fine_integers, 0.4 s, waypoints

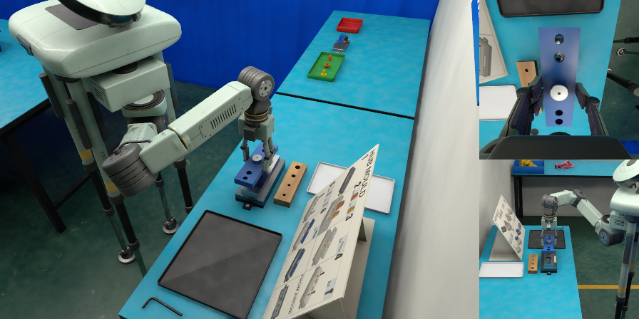R 549 159 927, 0 0 -100, -93 -37 0, 56. Base. Camera 1137 -389 1620, -59 48 -65, 66 75 -4
54932,15920,92675,-25987,17652,-45,5570,0,0,0

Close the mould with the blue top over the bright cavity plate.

53607,18864,92214,-26365,17135,-74,4592,4,2,2
